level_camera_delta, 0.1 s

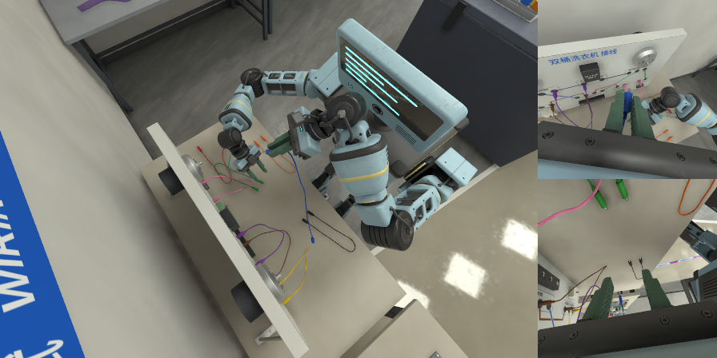R -45 959 407, 53 74 -41, 61 0 79, 44. L 7 565 310, -74 67 -8, -11 0 99, 12. Base. Camera 1133, -1 93 37, 100 1 0

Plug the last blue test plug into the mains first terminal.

R511521476500500501500 L500490500500500500488
